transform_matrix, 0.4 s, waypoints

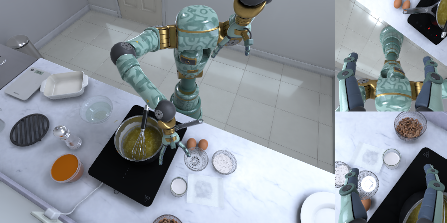R 578 -152 211, 66 12 -74, 17 -98 0, 83, tips 0 -50 96, 0 49 97. L 358 29 453, 0 0 -100, 0 -100 0, 83, tips 0 50 96, 0 -49 97. Camera 753 -183 800, -53 3 -85, 8 100 -1
right matrix: 0.733 0.173 0.658 0.578 0.126 -0.985 0.119 -0.152 0.669 -0.004 -0.743 0.211; gripper: 0.083; thumb: 0.000 -0.050 0.096; index: 0.000 0.049 0.097
left matrix: 1.000 0.000 -0.002 0.358 0.000 -1.000 0.001 0.029 -0.002 -0.001 -1.000 0.453; gripper: 0.083; thumb: 0.000 0.050 0.096; index: 0.000 -0.049 0.097

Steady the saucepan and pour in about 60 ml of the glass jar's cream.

right matrix: 0.732 0.173 0.659 0.580 0.127 -0.985 0.118 -0.151 0.670 -0.003 -0.743 0.204
left matrix: 1.000 0.000 -0.001 0.357 0.000 -1.000 0.000 0.029 -0.001 0.000 -1.000 0.453
